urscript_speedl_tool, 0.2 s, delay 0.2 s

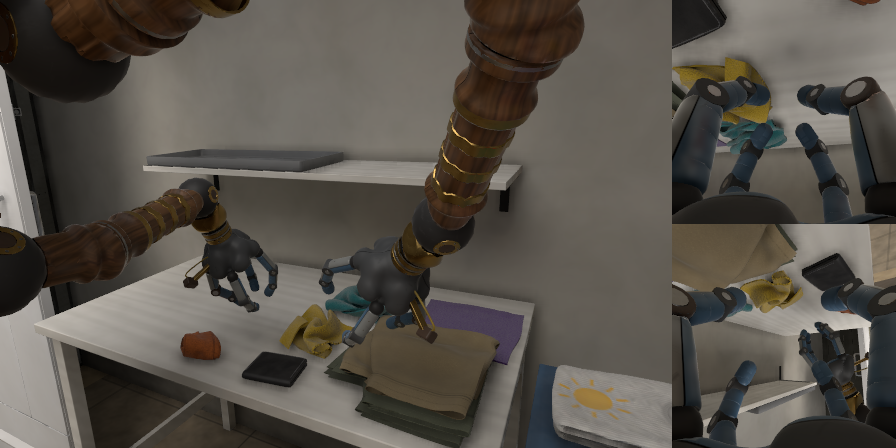R 35 349 755, -36 69 63, -85 -52 8, 110, tips 0 -65 179, 64 0 179, 0 65 179, -65 0 179. L -209 424 989, 27 90 33, -95 30 -3, 47, tips 0 33 179, 34 0 179, 0 -34 179, -34 0 179. Base. Camera 545, -1 25 97, 100 3 0

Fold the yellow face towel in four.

speedl(in_tool([-0.001, -0.020, -0.024, -0.15, 0.02, -0.10]), a=5) # right
rq_move(111) # right
set_thumb([0.000, 0.000, 0.000]) # right
set_index([0.000, 0.000, 0.000]) # right
set_middle([0.000, 0.000, 0.000]) # right
set_ring([0.000, 0.000, 0.000]) # right
speedl(in_tool([0.047, -0.104, 0.068, -0.10, 0.05, -0.09]), a=5) # left
rq_move(193) # left
set_thumb([0.000, 0.000, 0.000]) # left
set_index([0.000, 0.000, 0.000]) # left
set_middle([0.000, 0.000, 0.000]) # left
set_ring([0.000, 0.000, 0.000]) # left
set_base([0.000, 0.000, 0.00])
